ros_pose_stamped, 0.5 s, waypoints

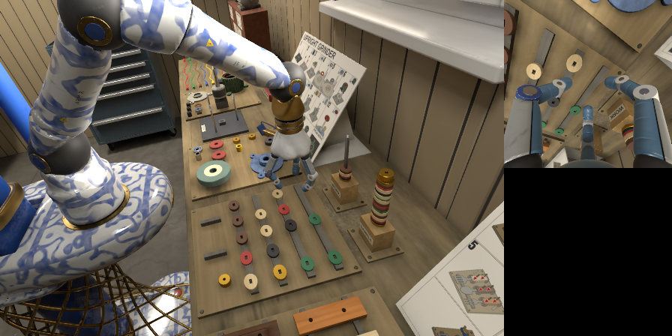R 541 -68 54, 0 0 -100, 100 3 0, 56, tips 0 -35 146, 32 18 146, -31 18 146. Base. Camera 393 -598 532, 8 79 -61, 97 -21 -14
pose: {position: {x: 0.5413, y: -0.0676, z: 0.0544}, orientation: {x: -0.695, y: -0.719, z: 0.001, w: 0.002}}
gripper: {position: 0.0560}
thumb: {thumb_x: 0.0000, thumb_y: -0.0354, thumb_z: 0.1463}
index: {index_x: 0.0320, index_y: 0.0184, index_z: 0.1464}
middle: {middle_x: -0.0310, middle_y: 0.0178, middle_z: 0.1462}
base: {forward: 0.0000, left: 0.0000, turn_left: 0.000}

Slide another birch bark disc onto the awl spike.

pose: {position: {x: 0.5080, y: -0.0508, z: 0.0327}, orientation: {x: -0.707, y: -0.708, z: 0.000, w: 0.006}}
gripper: {position: 0.0565}
thumb: {thumb_x: 0.0000, thumb_y: -0.0354, thumb_z: 0.1464}
index: {index_x: 0.0315, index_y: 0.0180, index_z: 0.1463}
middle: {middle_x: -0.0311, middle_y: 0.0180, middle_z: 0.1461}
base: {forward: 0.0001, left: 0.0000, turn_left: 0.000}
